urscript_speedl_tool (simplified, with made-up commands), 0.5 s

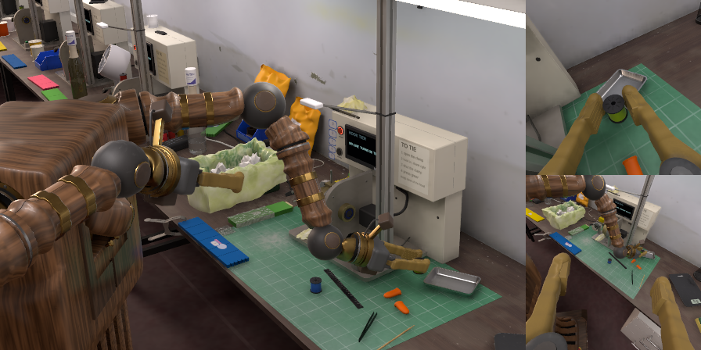R -114 448 1038, 39 41 82, 88 9 -46, 100. L 275 808 1365, 92 36 18, 20 0 -98, 24. Camera 881, -2 40 92, 100 6 0

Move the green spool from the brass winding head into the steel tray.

right: speedl(in_tool([0.000, 0.000, 0.000, 0.00, 0.00, 0.00]), a=5)
right: rq_move(0)
left: speedl(in_tool([-0.001, 0.001, 0.004, 0.00, 0.00, 0.00]), a=5)
left: rq_move(255)
